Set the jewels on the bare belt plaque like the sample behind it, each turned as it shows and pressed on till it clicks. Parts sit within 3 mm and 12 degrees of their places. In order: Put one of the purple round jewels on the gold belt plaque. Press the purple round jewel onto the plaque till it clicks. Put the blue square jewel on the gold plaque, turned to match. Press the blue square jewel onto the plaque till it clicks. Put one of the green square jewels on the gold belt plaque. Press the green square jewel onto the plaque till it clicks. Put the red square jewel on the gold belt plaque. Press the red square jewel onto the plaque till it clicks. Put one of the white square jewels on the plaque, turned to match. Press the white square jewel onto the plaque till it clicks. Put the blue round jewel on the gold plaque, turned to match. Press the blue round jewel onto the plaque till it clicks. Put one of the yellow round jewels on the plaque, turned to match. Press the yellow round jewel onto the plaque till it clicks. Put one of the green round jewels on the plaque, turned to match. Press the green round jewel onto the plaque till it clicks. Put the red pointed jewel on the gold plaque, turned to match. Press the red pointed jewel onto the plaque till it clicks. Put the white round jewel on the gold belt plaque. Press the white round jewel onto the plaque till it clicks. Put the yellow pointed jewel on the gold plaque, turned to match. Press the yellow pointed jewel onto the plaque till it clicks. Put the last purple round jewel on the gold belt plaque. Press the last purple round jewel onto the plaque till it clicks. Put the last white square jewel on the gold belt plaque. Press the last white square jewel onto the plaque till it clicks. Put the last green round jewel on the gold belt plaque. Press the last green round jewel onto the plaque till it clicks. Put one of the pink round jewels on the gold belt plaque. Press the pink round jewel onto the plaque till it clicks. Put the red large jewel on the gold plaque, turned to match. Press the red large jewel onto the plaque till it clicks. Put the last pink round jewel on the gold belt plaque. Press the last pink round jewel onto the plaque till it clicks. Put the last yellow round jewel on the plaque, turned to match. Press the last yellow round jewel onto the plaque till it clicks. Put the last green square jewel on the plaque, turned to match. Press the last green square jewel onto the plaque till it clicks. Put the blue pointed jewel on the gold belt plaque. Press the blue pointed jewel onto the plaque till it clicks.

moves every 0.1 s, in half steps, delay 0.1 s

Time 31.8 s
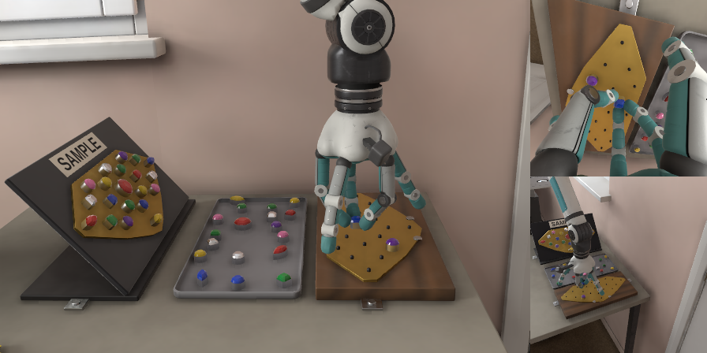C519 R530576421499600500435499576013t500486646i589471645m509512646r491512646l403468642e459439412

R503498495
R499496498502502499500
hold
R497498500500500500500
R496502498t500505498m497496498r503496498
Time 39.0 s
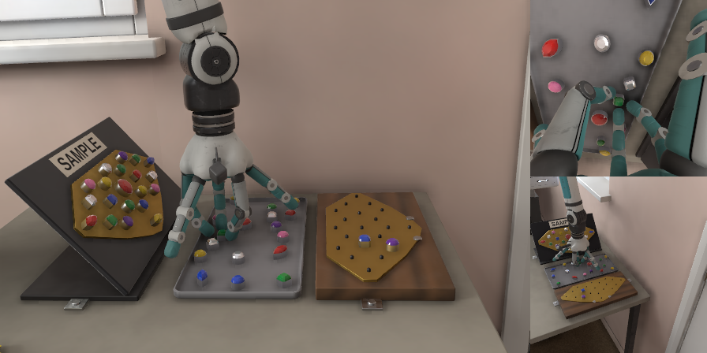C519 R481586441500600500434500575024t500480646i612463629m512516647r488516647l387463629e449427428

Rt500505500m497495500r503495500
Rt500505500m497496500r503496500
Rt500501499m499499499r501499499
Rt500504497i499500501m497497497r503497497l501501501
R499498498t500507495i495502505m496495495r504494495l506502505
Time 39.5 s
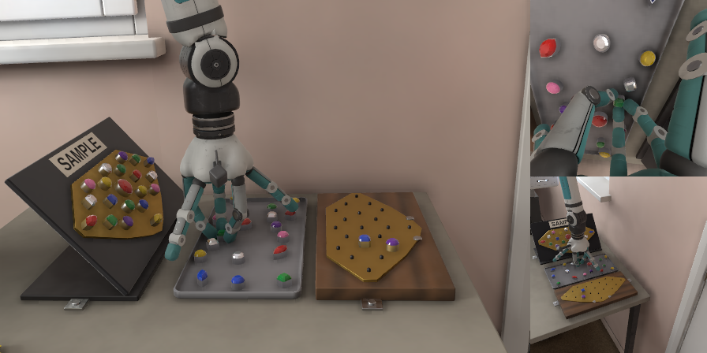C519 R481587441500600501434500575014t500485648i612463629m509512648r491512648l387463629e450428428

R503476500t500508496i494502505m495494496
R511454504i494502505m496495497l506502505
R537444512499502498500i494502505r504495497l506502505
R565448523i494502505l506502505
R589468531500502500500i494502504l506502504
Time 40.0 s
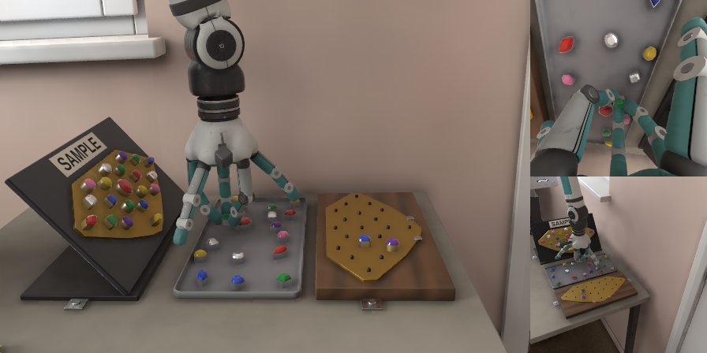C519 R485579442500600500434500575013t500485646i606466635m509512646r491511646l395466635e447423427

R598488536i494502504l506502504
R602498538500504500500i495501503l506502504
R604498536i494502503l507502504
R603498535500502500500l507502504
R598500536502502499500i495502502
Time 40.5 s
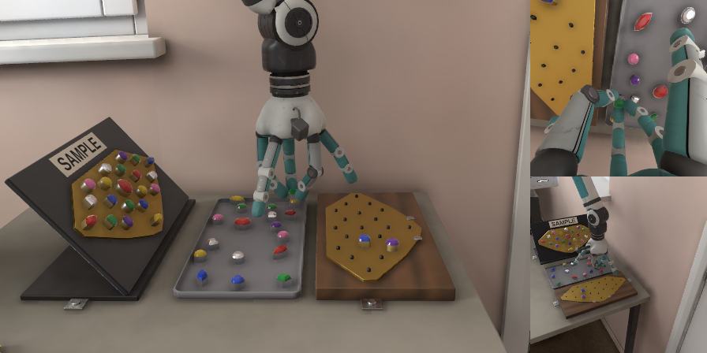C519 R512575452500600500436500577013t500485646i597468642m509512646r491512646l404469642e452433429

R579502529502502499500i495502502l504502502
R554500519
R526498509
hold
hold
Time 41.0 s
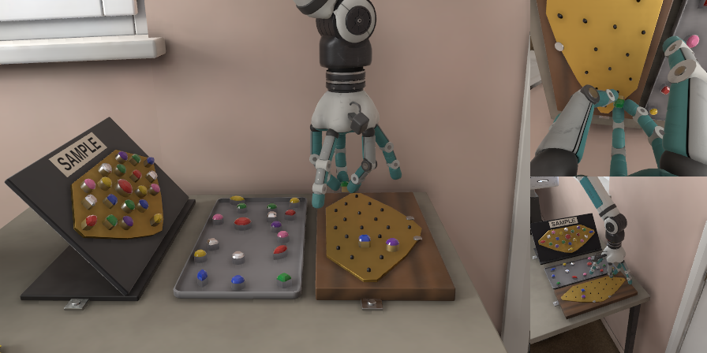C519 R531576458499600500437500577013t500485646i590471644m509512646r491512646l410471645e457448431

hold
R499516498502502499500t500505497m497496498r503496498l501500500
R500532497500504500500t500502499m499499499r501499499l501500500
R500530497t500499500m500501500r500501500l499500500
R499514498l499500500
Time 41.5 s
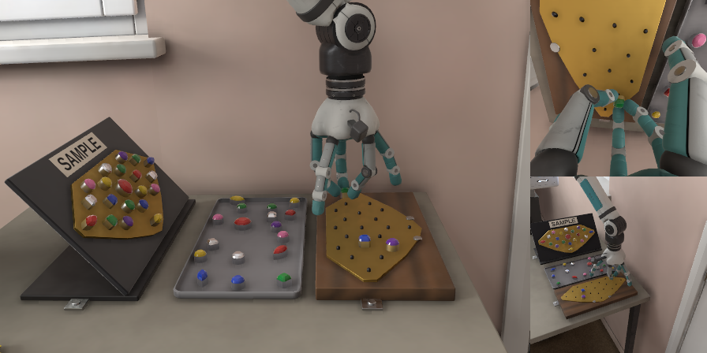C519 R531580458500600500438500578014t500485646i590471644m509512647r491512647l411471645e458451431

R497504500t500499500m501501500r500501500
Rt500499500r499501500
Rt500497500i502499499m502502500r498502500l499499499
hold
R497490497i510497495l490497494
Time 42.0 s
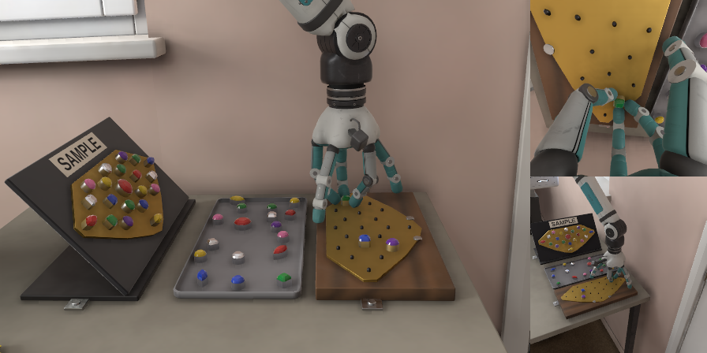C519 R531582459500600500438500579018t500483647i590471644m510514647r490514647l410471645e458453431

R497482497t500502500i522493485m498498500r501498500l478493485
R499478498502498499500t500505500m497496500r503496500
R497480500t500505500m497496500
R496486498t500505500m497496500r504495500
Rt500501499m499499499r501498499
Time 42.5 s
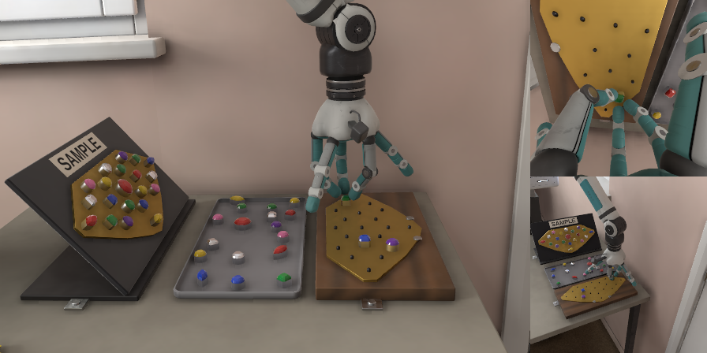C519 R531579459500600500437500578014t500485647i611464630m509512647r491512647l389464631e458450431

Rt500505498i498501502m497496498r503496498l503501502
Rt500502500i501500500m498498500r501499500l499500499
R499500498t500502499i499500501m498498499r502498499l500499500
R499506498t500502499i495501504m498498498r503497498l504501503
R499516498t500499501i500500499m499500500r501500500l499500499
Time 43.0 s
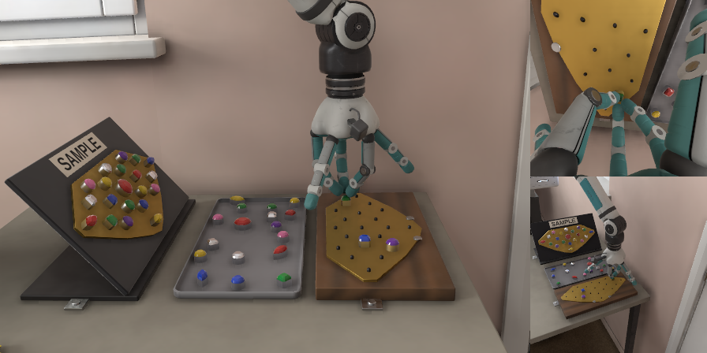C519 R531578459500600500437500578005t500490645i612464630m507508646r493508646l388463630e457449431

R499528498t500502500i499500501m498498499r503498499l501501501
R497536497t500502499i497501503m497498499l504501504
R495532497l506502505
R495530497i494502505l506502505
R495530497498500501500i494502505l503501502
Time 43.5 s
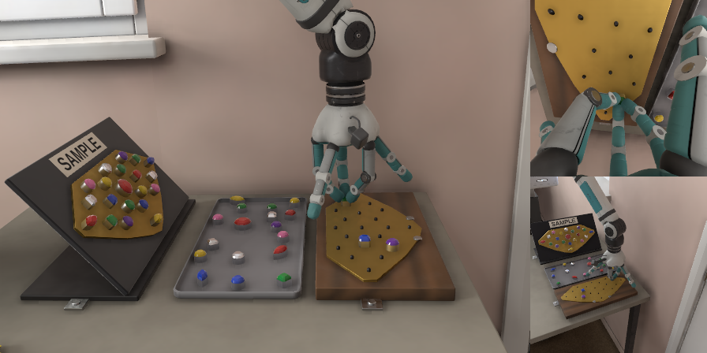C519 R531581459501600501437500578004t500491645i607465634m508509646r494508646l394466636e458453431

Ri495502504
R495526497i497501502m497498499r501498499l497499498
R495502497t500501500i501500499m499499500r501499500l498499499
R492476497t500499500i504499497m500501500r500501500
R482470497500506500500m501501500r500501500
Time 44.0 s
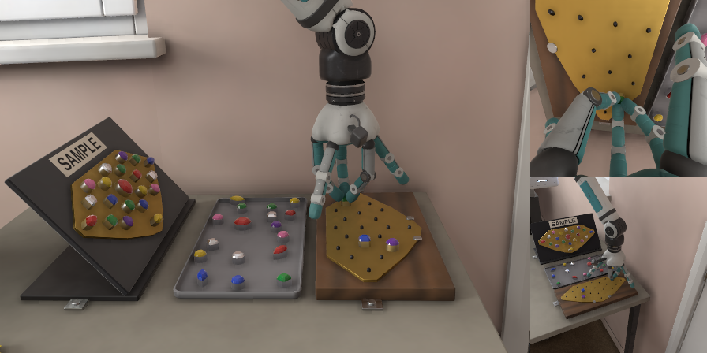C519 R531580459500600500437500578005t500490645i602467638m507509646r493508646l398467638e458452431

R465474496500514500500t500498500i503499497m501502500r499503500l498500499
R445484495500524500500t500493501i505498496m503505500r496506500l494498495
R434492497500532500500t500491501i506498495m504506500r496507500l493498494
R428504497500534500500t500493501i505498496l496499496
R429514495500532500500i502499497l496499497
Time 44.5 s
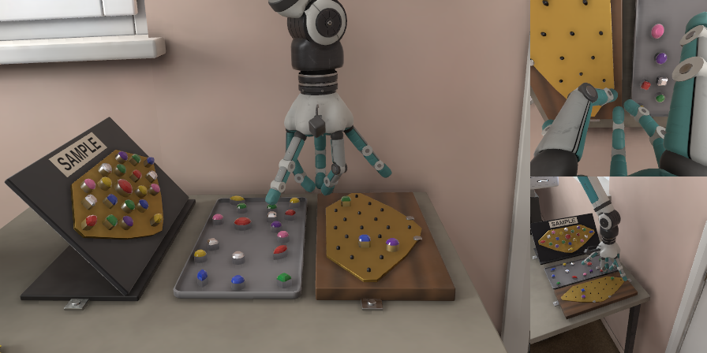C519 R519576458500600500454500589018t500482646i610464632m511513646r490514646l394466635e454440432

R445516495500526500500i503499497r499502501l496499496
R462514496500518500500m500501500
R480508499500510500500i503499497
Ri503499497l496498496
hold
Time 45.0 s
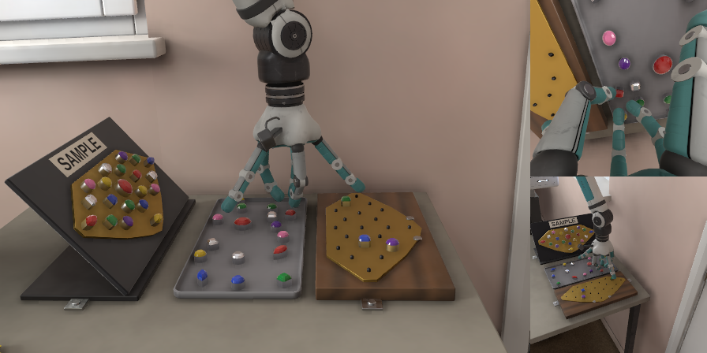C519 R508580458501600500471500596023t500480646i611464631m512516646r489516647l394466635e451435433

hold
R497512497
R497528497
R499528498
R499520498t500501501i502500498m499499501r501498500l494498494
R497512500t500504501m497497501r503495500
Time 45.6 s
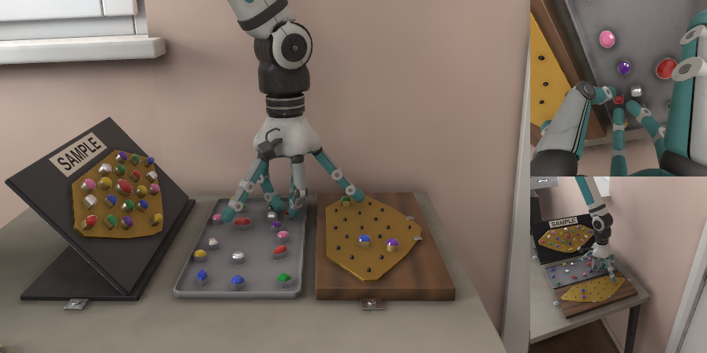C519 R508585458500600500471500596023t500480646i611464631m512516646r489516647l393465635e453439434

Rt500505500m497496500
R499502498t500506499i502499498m496495499r504495499
Rm496495499
Rt500502499m499499499r501498499
R497500497t500505497i501500499m498497497r503496497l497499497
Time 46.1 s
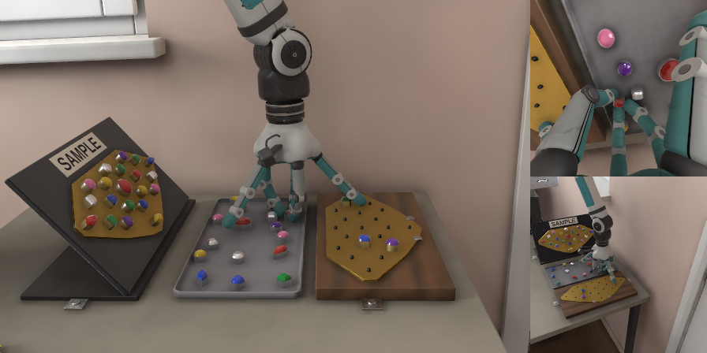C519 R508587458501600500471500596014t500485647i611464631m509512647r491512647l391464633e453440434

R497496497t500508495i497501502m496495496r505493496l500501500
R500480497i494502505l504502503
R505462496501498502500i493502505r504493496l506502505
R522446489501490502500i496501503l504501503
R541442483498482501500i498500501l502500501
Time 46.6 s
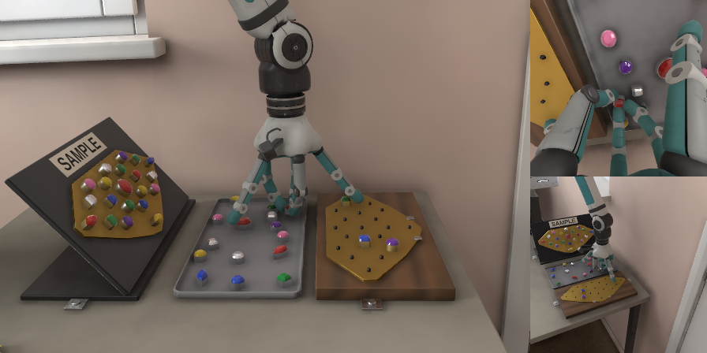C519 R508583458501600500470500596013t500486646i603467638m509512646r492512647l398467638e453438434

R561462478500474500500
R573486473500470500500
R576500468500468500500i502499498l498500498
R573500471500468500500
R555502478500476500500
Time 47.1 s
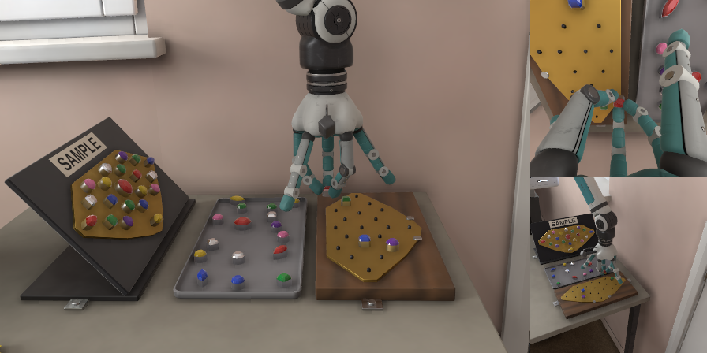C519 R525575451500600500448500586013t500485646i596468642m509512646r491512647l404468642e456441428

R538502485500484500500
R519500491500492497500
hold
hold
R497498500500500500500
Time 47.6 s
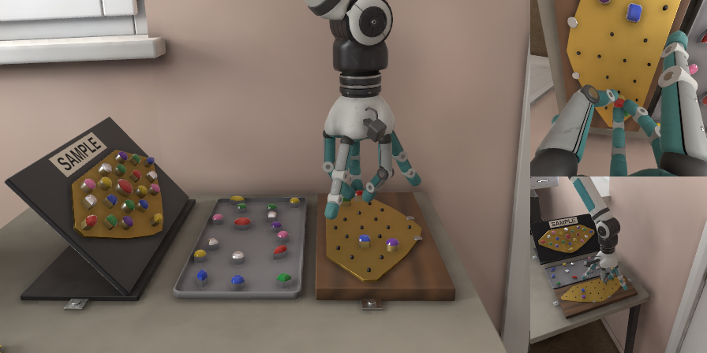C519 R535576448500600500437500578013t500485646i595469643m509512646r491512647l405469643e459448425

hold
hold
R499514498t500506497i504499498m497496498r504495497l496499498
R499530498500502500500t500502499i501500499m499499499r501498499l499499499
R497530500t500499500i499500500m500501500r499500500l501500500
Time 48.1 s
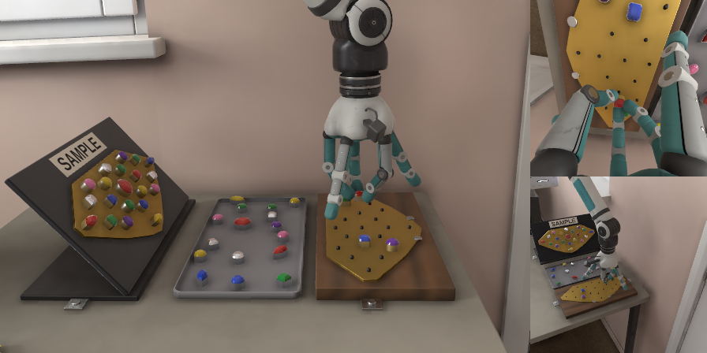C519 R535577448500600500437500578013t500485646i595469643m509512646r492512647l404469643e459449426

R499516498m500501500r499500500
R499504498t500499500i497501502m501501500r500501500
Ri499500501r500501500l499500500
Rt500497500i501500500m502503500r498504500l496499498
Ri503499498
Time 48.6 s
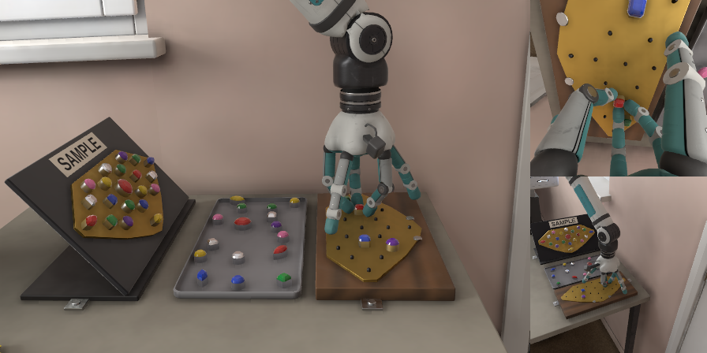C519 R535582448500600500438500578017t500483647i594469644m510513647r490513647l405469643e460453426

R499490498i508498495m501502500l494498496
R499482498t500502500i517495486m499498500r502497499l485495487
R496478498t500505500m497496500r504495499
R496480498500498500500t500505500
R499486498t500505500m497496500r503496500
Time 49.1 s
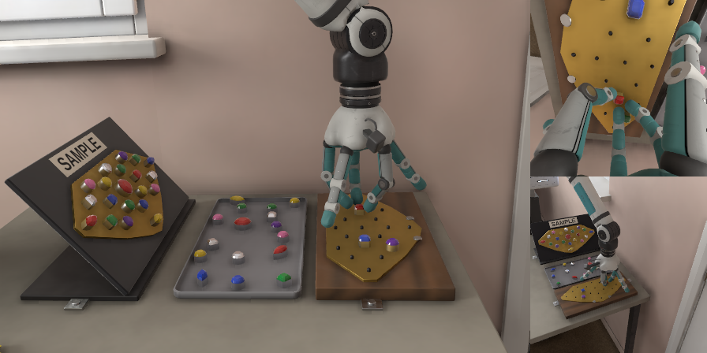C519 R534579448500600500438500578017t500483647i605466636m510514647r490514647l394466635e460451426

R499494498t500501499m499499499r500499499l495498495
Rt500504498i503499497m497496498r502497498l497499497
Rt500501500i505499495m499499500r501499500l495498496
Rr500500501
Rt500502499i503499497m498498499r502498499l498499498
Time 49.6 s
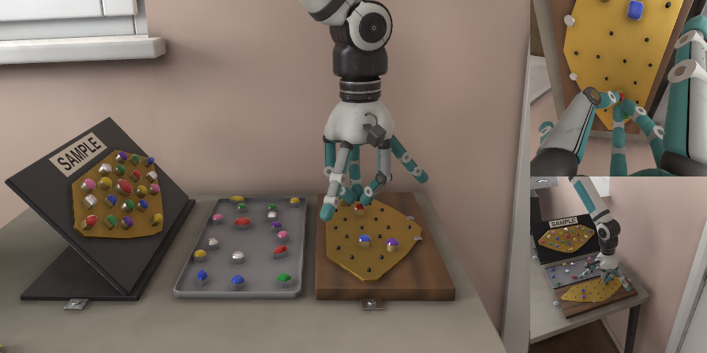C519 R535578448500600500437500578008t500488646i608465634m507510646r493510646l390464632e459450426

Rt500504498i500499500m497497498r503497498l504501503
R499500498t500499500i505498496m499500500r501500500l499500499
R499502498t500501500i504499496m498498499r502499499l500501500
R496506498i501500499r502498499l504502503
R496512498t500502499i498501502l506502505
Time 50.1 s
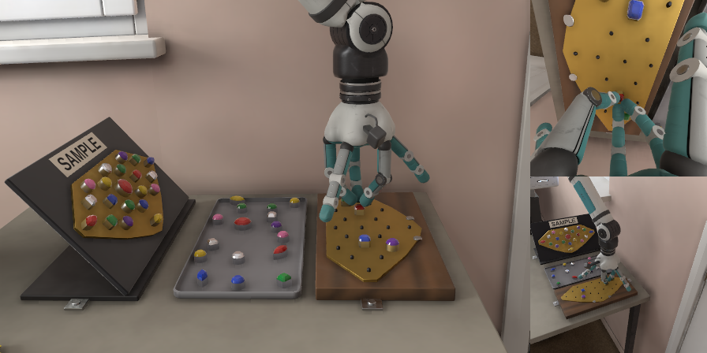C519 R535579448500600500437500578005t500490645i609465633m507508646r493508646l390464631e459450426

R499526498t500502499i498501502l506502505
R499534498t500498501i506498494m500501500r500502500l494498495
R496534498t500501500i505498496m497498498r502498499l495498496
Ri501499499l501500501
Ri498501502l506502505
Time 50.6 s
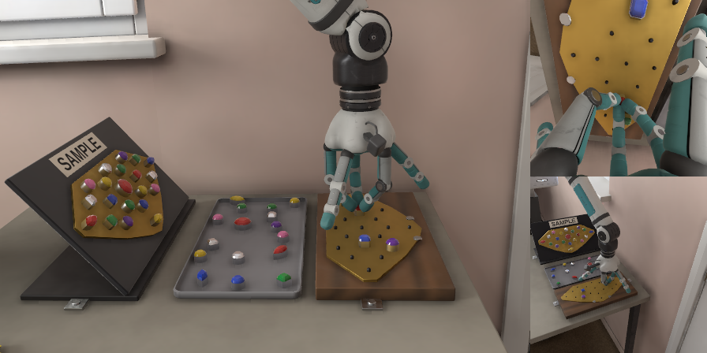C519 R535581448501600500437500578005t500492644i609464632m508509646r494509645l390464632e460453426

Ri496501503l506502505
R496524498i498501502m497498499r501498499l503501502
R496500498i501500499m499499500r500499500l498499499
R492476497500498500500t500499500i503499498m500501500r500501500l496499497
R475470493500494500500m501501500r500501500
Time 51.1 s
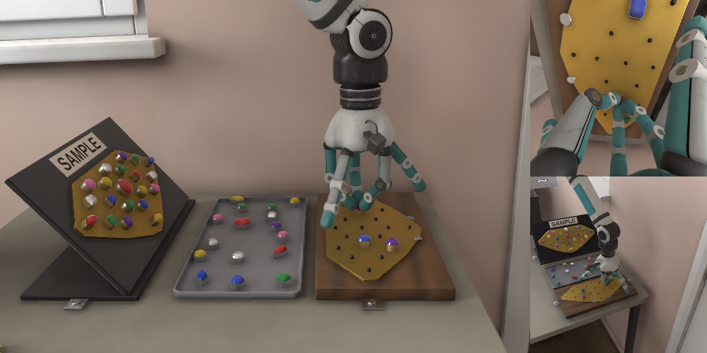C519 R535580448500600500437500578005t500491645i607465635m508509646r493509646l395466636e460453426

R451472487502488499500t500498500i503499498m501502500r499502500l498499498
R422484478502480499500t500493501i503499497m503505500r496505500l497499497
R404492473500474500500t500491502i503499497m503506501r495506501l496499496
R394496471498472501500t500492502i503499497l496499496
R394498471500472500500r498503501
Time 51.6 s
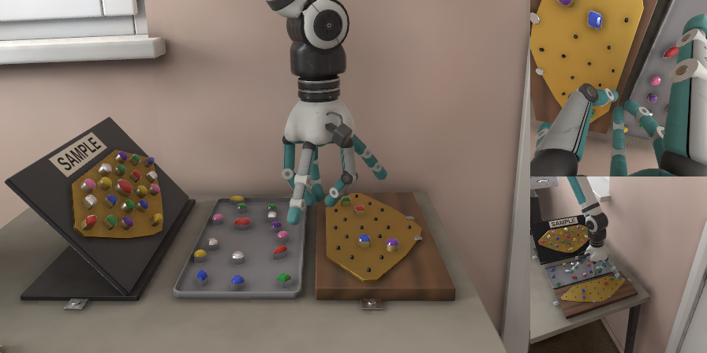C519 R517576443501600500425501566018t500483646i609465633m511514646r490514646l390464631e455436425

R394498471501472502500
R393500469500472503500i504499496l499499499
R394506471498472501500m500501500
R400512474500474500500
R422516478500480500500
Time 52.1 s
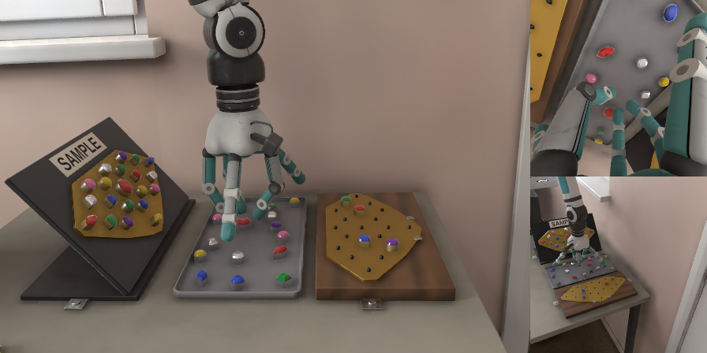C519 R488577436501600500410501544023t500480647i610465632m512516647r489516647l387463629e448422423

R447516482500486500500
R474510491
hold
R497498500
hold
hold
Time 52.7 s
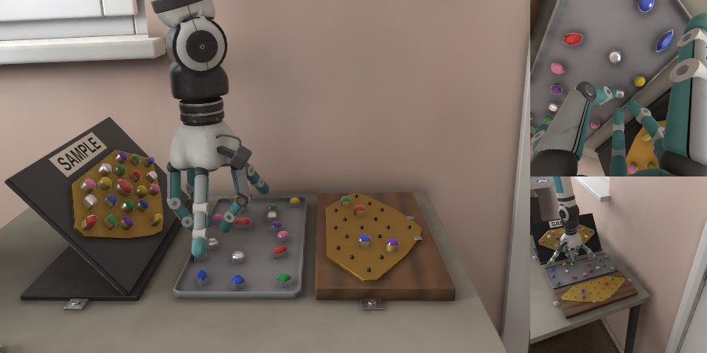C519 R479580434501600500407501536023t500480647i610465632m512516647r489516647l387463629e447421423

hold
R500514497501498502500
R499530496
R499530498
R497522500t500502500m499498500r501498500
R497512500t500505500m497496500r503496500
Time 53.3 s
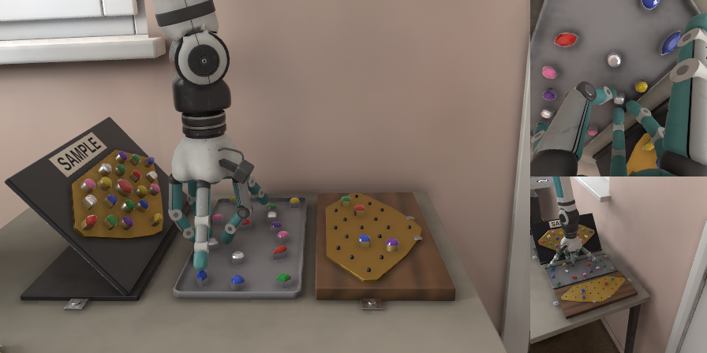C519 R479585433500600500407499536023t500480647i610465632m512516647r489516647l387463629e449425424

R499504498t500505500m497496500r503496500
Rt500505500m497496500r503496500
Rt500501500r501499500
R499500498t500503498i503499497m498497498r502497498l501501501
Rt500507496i500499500m496495496r504495496l503501503
R500496497t500509495i496501503m496495496r505494496l506502505
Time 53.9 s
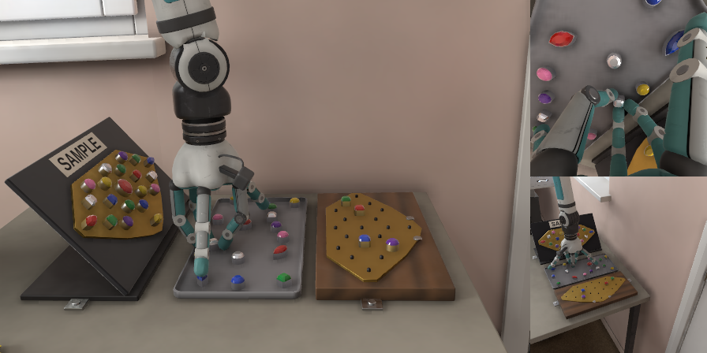C519 R479587433500600500407500536014t500485647i610465632m509512647r491512647l387463629e450426424

R502476496i494502505l506502505
R510456494500504500500t500507496i494502505l506502505
R535446482500512500500i494502505l506502505
R562448467500520500500l506502504
R584466456500528500500l506502504
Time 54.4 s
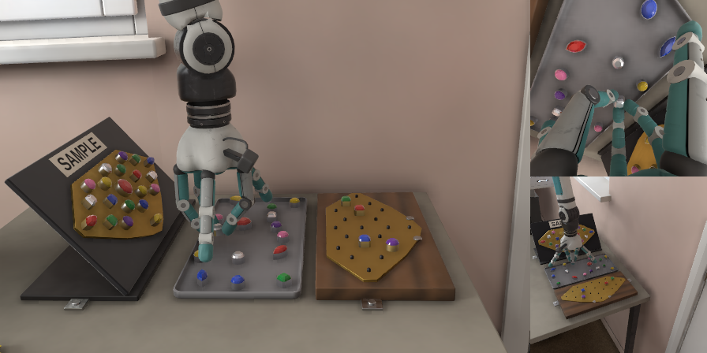C519 R482579432500600500408500539013t500486646i603466638m509512647r491512647l395466636e448421421

R595488451500532500500l506502504
R598500451498532501500l507502504
R599500453499532498500l507502504
R598498451499532498500l507502504
R594498452500532500500
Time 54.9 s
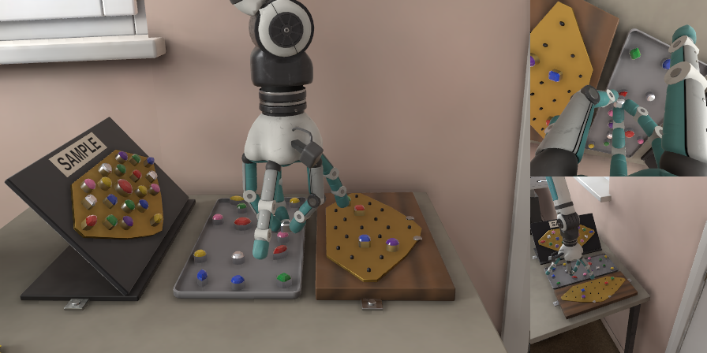C519 R508575419500600500423500564013t500486646i600467640m509512647r491512647l405469642e453427412

R576500462500524500500
R551502474500516497500
R525500486500508497500
hold
R499498498
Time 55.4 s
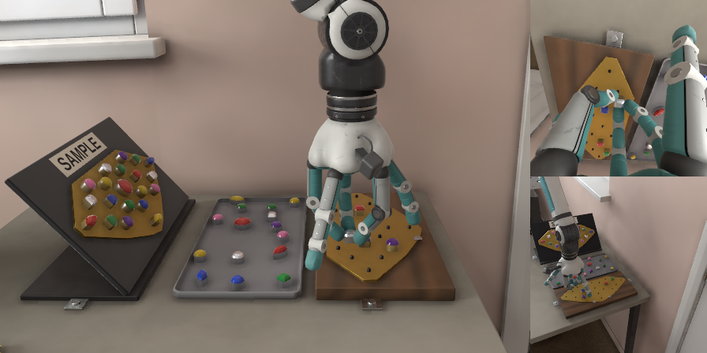C519 R526576411500600500437499578013t500486646i600467640m509512647r491512647l410471645e458436406

R497498500499500498500
hold
R499498498
R499502498t500505497m497496497r503496497l501500500
R499516498t500502499m499499499r501499499
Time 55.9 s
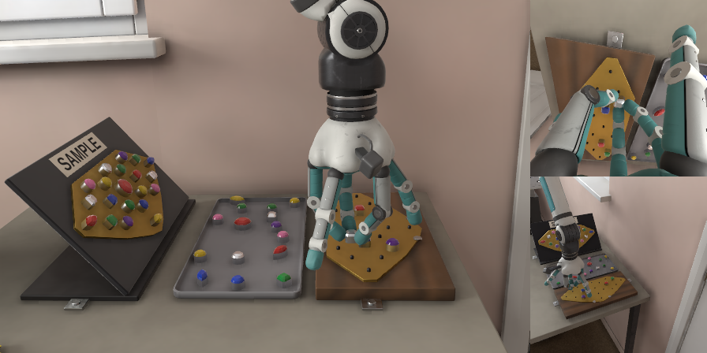C519 R526576411500600500437500578013t500486646i600467640m509512647r491512647l410471645e458436406

R499530498t500499500m500501500r500501500l499500500
R499528498l499500500
R499516498t500499500m500501500r500501500
Rt500499500m501501500r499501500
Rt500497500m502502500r498502500
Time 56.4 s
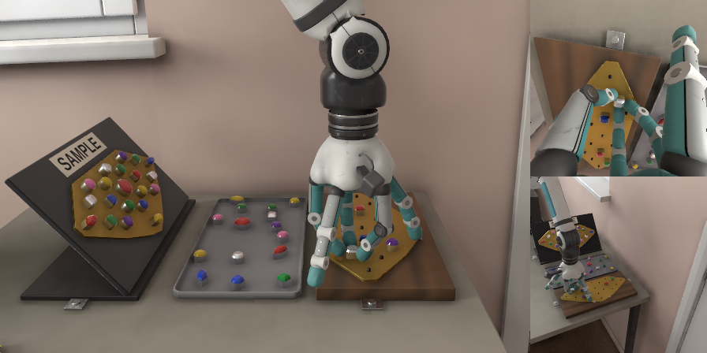C519 R526582411500600500437500578016t500484647i600467640m510513647r491513647l410470645e460441406

R499498498m502502500r498502500
R499498498i505498496l491497495
R499490498i509497493l487496492
R499482498t500502500i512496490m498498500r502498500l479493485
R497480500t500505500m497496500r504496500
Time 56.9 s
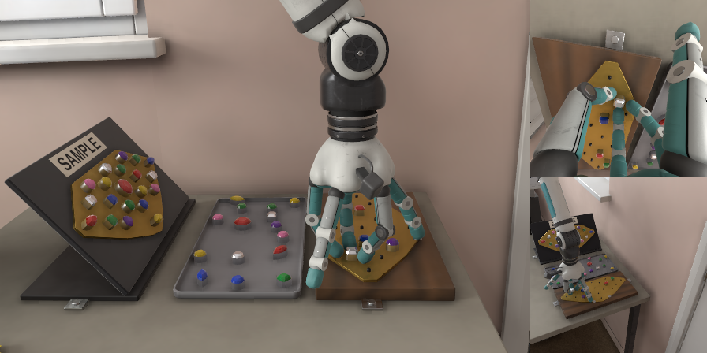C519 R526581411500600500437500578022t500481647i604466637m512515647r489515647l403468641e460441406

R494482500t500505500m497496500r504495500
R497486500t500505500m496495500r504495500l497499497
Rt500501499m499498499r501498499
Rt500505497i498501501m497496497r503496497l502501502
Rt500502500i500500499m498498499r501499499l499500500
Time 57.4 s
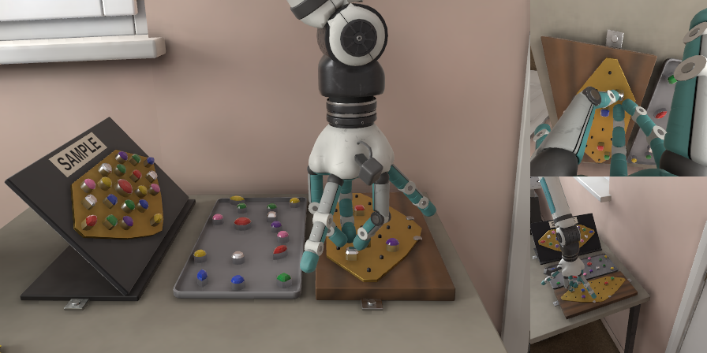C519 R526578411500600500437500578009t500487646i612463629m508510647r493510647l388463629e459438407

R497500497t500502499i499500500m498498499r502498499l501501501
R497506497t500502499i497501503m498498499r502497499l503501503
R499516498i497501503l505501504
R499528498i495502504l504501503
R499536498i494502505m498499499l503501503
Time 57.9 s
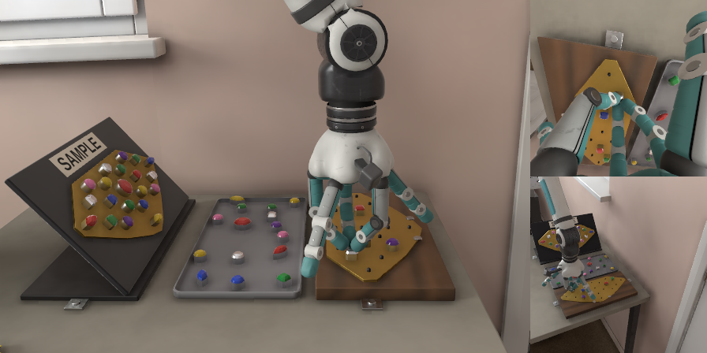C519 R526580411500600500437500578003t500491644i609464632m507508645r493507646l391465633e460439406

R496534498i494502504l505502504
Ri495502504r502498499l505502504
Ri495502504l503501502
Rl502501501
R495524497m497498499
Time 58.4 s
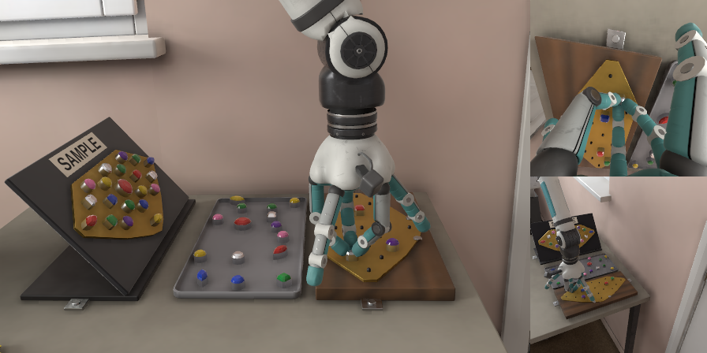C519 R526581411501600500437501578005t500491644i601467638m508509646r494508645l398467638e460441407

R495500497i501500499m499499500r501499500l499500500
R492476497i502499498m500501500r500501500
R479470494t500499500m501501500r500501500
R458472492500498500500t500496500i504499497m502503500r498503500l498499498
R433484487500496500500t500491501i507498495m503506500r495507500l496498496
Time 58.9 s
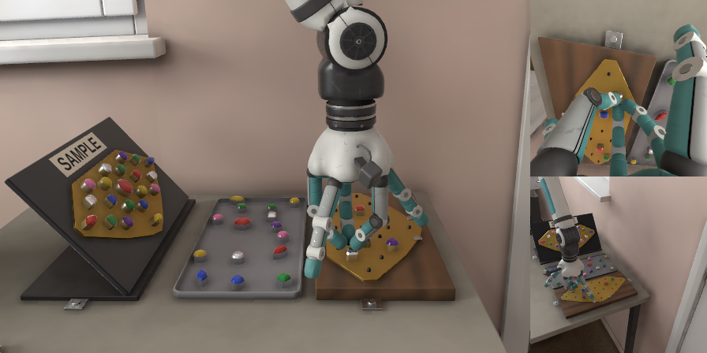C519 R525578411500600500437500578005t500491644i601467638m509509646r493508646l397467638e459437406

R419494483500494500500t500492502i508497494m503506501r495507501l492497493
R412498482500494500500t500494502i507498495
R409500481500494500500i505498496l493498494
R410506483501494502500i503499497l493498494
R416512483501494502500t500499500l496499496
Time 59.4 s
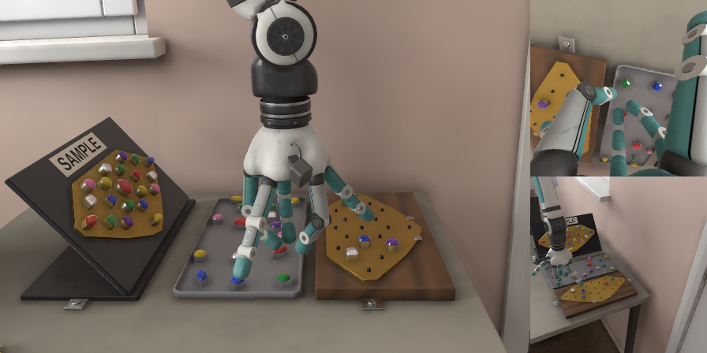C519 R504576407500600500433500574022t500481646i611464631m512515646r488515646l392465634e453425404

R436516487t500499500i501500499l496499496
R455516491500498500500i504499496l496499497
R476510494i504499496
Rl497499497
hold
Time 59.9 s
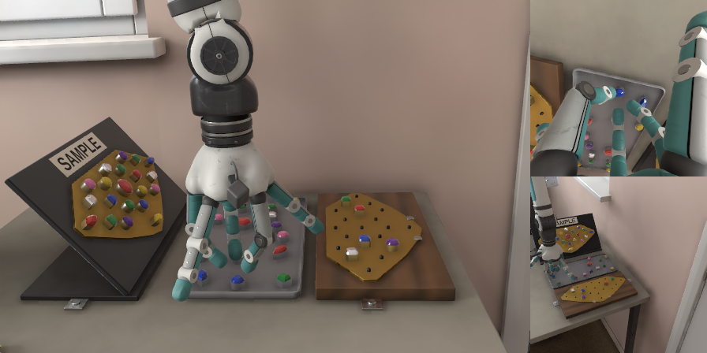C519 R489580404500600500431500572023t500480646i611464631m512516647r488516646l388464630e451422403

hold
R499514498500492500500
R497528497500486500500
R499530498500490500500
R499520498500496500500t500501500i502499498m499499500r501499500
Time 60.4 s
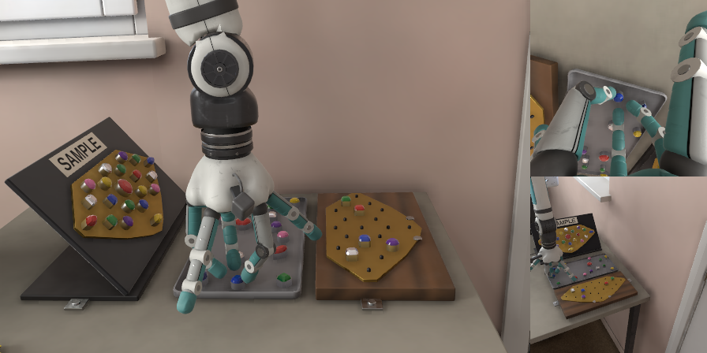C519 R488584404500600500427500568023t500480646i610464631m512516647r488516646l387463629e453425403

R497512500t500504500m497496500r503496500
R499506498t500504500
Rt500504500m497496500r503496500
Rt500504500m497496500r503496500
Rt500501499m499499499r501499499
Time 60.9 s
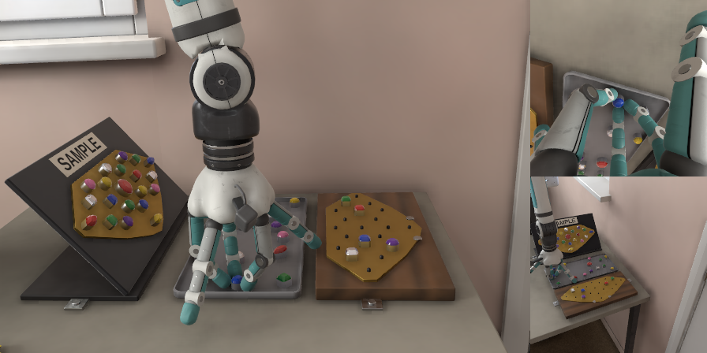C519 R488587404500600500426500567015t500484647i611464631m509512647r491512647l387463629e455428403

Rt500504497i501500499m497497497r503497497l502501502
R499496498t500507496i498501502m496495496r504495496l506502505
R501476502500502500500i494502505
R510456505500504500500i493502506l506502505
R531446518500514500500i493502505l506502505
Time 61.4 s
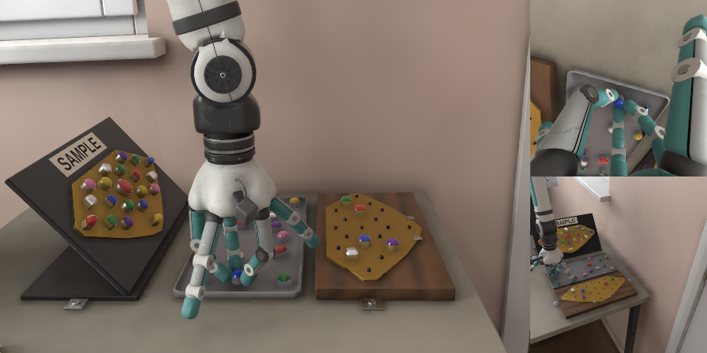C519 R489584404500600500427500568013t500485646i607465635m509512646r491511646l392465633e454426403

R556448531500524500500i494502504l506502505
R578466540500532500500i495501503l506502504
R588488548500536500500i494502504l506502504
R592498550500538500500i494502504l507502504
R592498550502538499500i495502503l507502504
